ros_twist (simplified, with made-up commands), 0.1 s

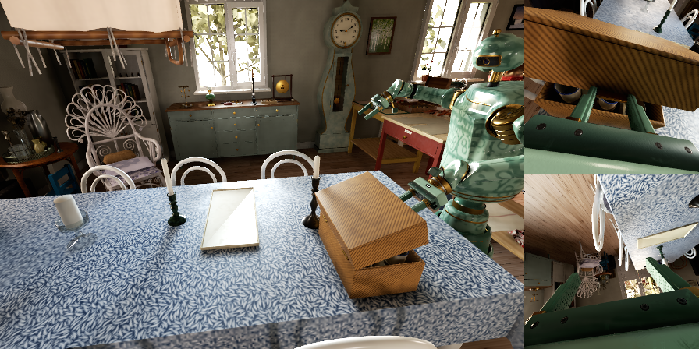R 532 -180 359, 74 20 -64, -27 96 -1, 109. L 415 505 205, 76 35 -55, 43 -90 1, 50. Base. Camera 613 1296 683, 30 -84 -44, -95 -32 -3

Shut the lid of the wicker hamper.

right_twist: {linear: {x: 0.000, y: 0.000, z: 0.000}, angular: {x: 0.00, y: 0.00, z: 0.00}}
right_gripper: {position: 0.109}
left_twist: {linear: {x: -0.012, y: -0.006, z: -0.037}, angular: {x: 0.00, y: 0.00, z: 0.00}}
left_gripper: {position: 0.047}
cmd_vel: {linear: {x: 0.000, y: 0.000}, angular: {z: 0.00}}
